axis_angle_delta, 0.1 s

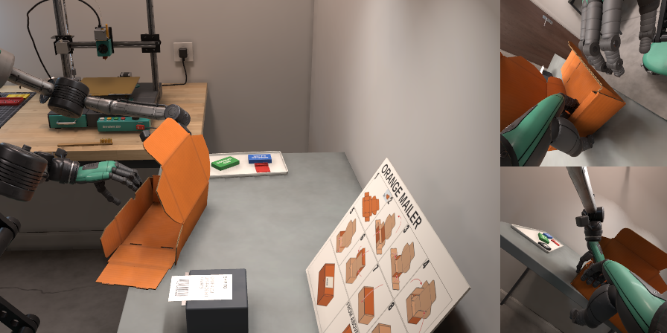R 422 117 895, 58 6 -81, 81 8 59, 56, tips 15 11 124, 21 82 125, 4 83 125, -13 83 121, -27 85 109. L 575 101 879, 30 -5 -95, 25 97 2, 31, tips 14 -24 125, 20 -70 124, 4 -70 126, -12 -68 121, -27 -70 109. Base. Camera 691 -1222 1571, 4 91 -41, 100 -4 -1

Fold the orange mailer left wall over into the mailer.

right position: 0.1 0.0 -0.1; rotation: -0.24 0.97 0.05 0.1; gripper: 5.7; thumb: 0.0 0.0 0.0; index: 0.0 0.0 0.0; middle: 0.0 0.0 0.0; ring: 0.0 0.0 0.0; little: 0.0 0.0 0.0
left position: 0.0 0.2 -0.7; rotation: 0.97 -0.22 0.07 0.7; gripper: 3.6; thumb: 0.0 0.2 0.0; index: 0.1 -0.2 0.2; middle: 0.0 -0.3 0.0; ring: 0.0 -0.5 0.0; little: 0.0 -0.5 0.0
